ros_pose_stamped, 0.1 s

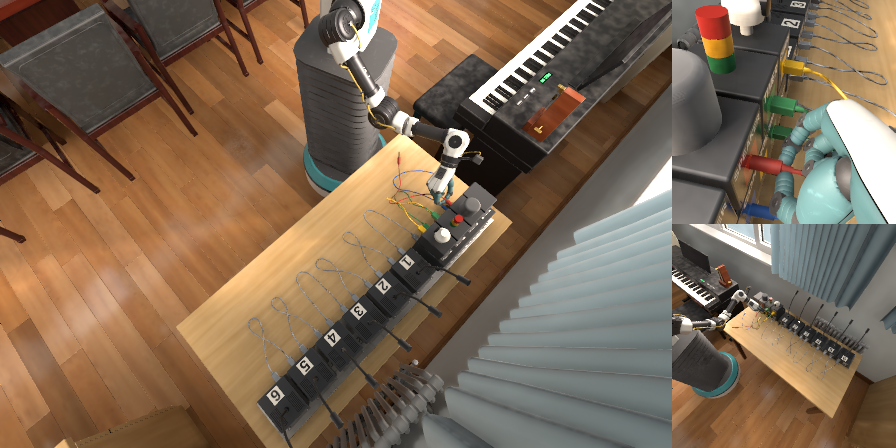R 592 -431 111, 48 -23 -85, -43 -90 0, 0, tips 16 37 105, 20 55 107, 7 45 63, -10 42 57, -22 42 51. Base. Camera 454 -1048 1199, -16 31 -94, 89 45 0
pose: {position: {x: 0.5915, y: -0.4312, z: 0.1114}, orientation: {x: 0.937, y: -0.212, z: 0.270, w: 0.061}}
gripper: {position: 0.0000}
thumb: {thumb_x: 0.0160, thumb_y: 0.0368, thumb_z: 0.1054}
index: {index_x: 0.0204, index_y: 0.0548, index_z: 0.1073}
middle: {middle_x: 0.0067, middle_y: 0.0446, middle_z: 0.0635}
ring: {ring_x: -0.0103, ring_y: 0.0423, ring_z: 0.0565}
little: {little_x: -0.0219, little_y: 0.0416, little_z: 0.0513}
base: {forward: 0.0000, left: 0.0000, turn_left: 0.000}

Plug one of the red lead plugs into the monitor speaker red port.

pose: {position: {x: 0.5917, y: -0.4312, z: 0.1118}, orientation: {x: 0.936, y: -0.213, z: 0.272, w: 0.060}}
gripper: {position: 0.0088}
thumb: {thumb_x: 0.0175, thumb_y: 0.0288, thumb_z: 0.1069}
index: {index_x: 0.0187, index_y: 0.0649, index_z: 0.1078}
middle: {middle_x: 0.0062, middle_y: 0.0445, middle_z: 0.0718}
ring: {ring_x: -0.0103, ring_y: 0.0408, ring_z: 0.0637}
little: {little_x: -0.0214, little_y: 0.0395, little_z: 0.0561}
base: {forward: 0.0002, left: 0.0000, turn_left: 0.001}
